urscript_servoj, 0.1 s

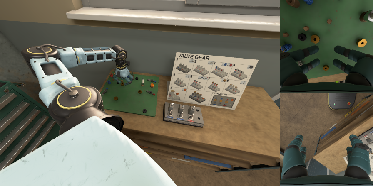R joints -5 135 23 118 -44 80 125, 376 -262 305, 0 0 -100, 0 100 0, 112, tips 19 -66 131, 19 66 131, -19 66 131, -19 -66 131. L joints 82 103 -96 105 -92 76 -63, 336 523 63, 1 -1 -100, 42 -91 1, 31, tips 19 24 109, 19 -24 109, -19 -23 109, -19 24 109. Torso joints 689. Base. Head 51 50. Camera 100 61 564, 40 50 -77, 78 -63 0
servoj([-0.0937, 2.3593, 0.3928, 2.0524, -0.7649, 1.4031, 2.1832]) # right
rq_move(0) # right
set_thumb([0.019, -0.066, 0.131]) # right
set_index([0.019, 0.066, 0.131]) # right
set_middle([-0.019, 0.066, 0.131]) # right
set_ring([-0.019, -0.066, 0.131]) # right
servoj([1.4241, 1.7892, -1.6725, 1.8343, -1.5975, 1.3194, -1.0926]) # left
rq_move(184) # left
set_thumb([0.019, 0.024, 0.109]) # left
set_index([0.019, -0.024, 0.109]) # left
set_middle([-0.019, -0.023, 0.109]) # left
set_ring([-0.019, 0.024, 0.109]) # left
set_torso([0.689])
set_base([0.000, 0.000, 0.0000])
set_head([0.8887, 0.8745])

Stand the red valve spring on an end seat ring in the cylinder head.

servoj([-0.0944, 2.3607, 0.3937, 2.0512, -0.7643, 1.4041, 2.1830]) # right
servoj([1.3974, 1.7671, -1.6885, 1.5345, -1.5287, 1.2796, -1.3525]) # left
set_thumb([0.019, 0.023, 0.109]) # left
set_index([0.019, -0.023, 0.109]) # left
set_middle([-0.019, -0.022, 0.108]) # left
set_base([0.000, 0.000, -0.0001])
